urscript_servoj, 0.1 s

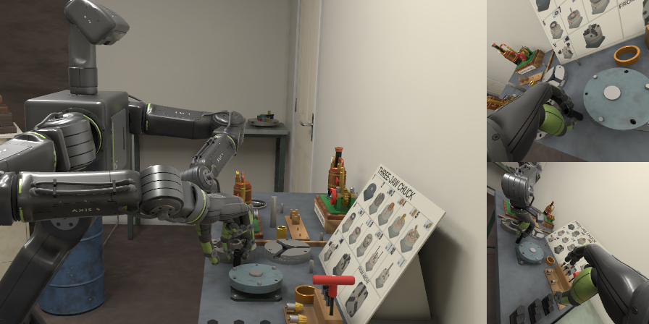R joints 101 107 -103 121 131 -43 -54, 363 -336 201, 28 31 -91, 61 68 41, 66, tips 15 6 124, 24 87 125, 7 87 125, -10 40 66, -21 39 59. L joints 86 3 -108 109 55 -103 140, 385 -20 53, 1 0 -100, -86 -50 -1, 18, tips 15 -30 124, 23 -64 125, 6 -62 125, -10 -40 66, -21 -39 60. Torso joints 450. Base. Camera 354 -1243 546, 3 98 -21, 100 -3 3
servoj([1.7631, 1.8722, -1.7935, 2.1200, 2.2914, -0.7455, -0.9472]) # right
rq_move(79) # right
set_thumb([0.015, 0.006, 0.124]) # right
set_index([0.024, 0.087, 0.125]) # right
set_middle([0.007, 0.087, 0.125]) # right
set_ring([-0.010, 0.040, 0.066]) # right
set_little([-0.021, 0.039, 0.059]) # right
servoj([1.5001, 0.0463, -1.8835, 1.9094, 0.9683, -1.7987, 2.4373]) # left
rq_move(207) # left
set_thumb([0.015, -0.030, 0.124]) # left
set_index([0.023, -0.064, 0.125]) # left
set_middle([0.006, -0.062, 0.125]) # left
set_ring([-0.010, -0.040, 0.066]) # left
set_little([-0.021, -0.039, 0.060]) # left
set_torso([0.450])
set_base([0.000, 0.000, 0.0000])

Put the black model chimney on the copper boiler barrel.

set_index([0.024, 0.088, 0.125]) # right
set_little([-0.022, 0.039, 0.059]) # right
rq_move(225) # left
set_thumb([0.015, -0.034, 0.124]) # left
set_index([0.023, -0.060, 0.125]) # left
set_middle([0.006, -0.057, 0.125]) # left
set_ring([-0.010, -0.040, 0.065]) # left
set_base([0.000, 0.000, 0.0001])
